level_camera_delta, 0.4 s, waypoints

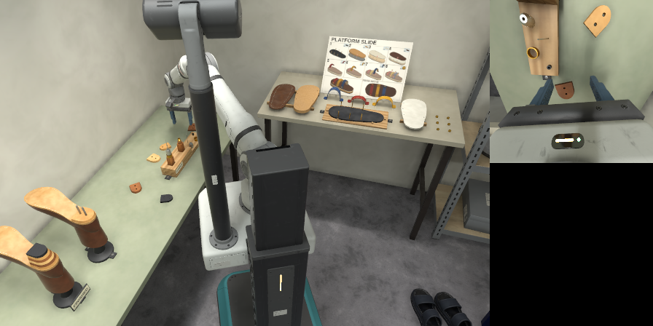R -351 956 1419, 0 100 -1, -98 0 19, 72. Base. Camera 1037, -4 66 75, 100 5 0

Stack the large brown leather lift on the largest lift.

R525555556500483500500 B500500500
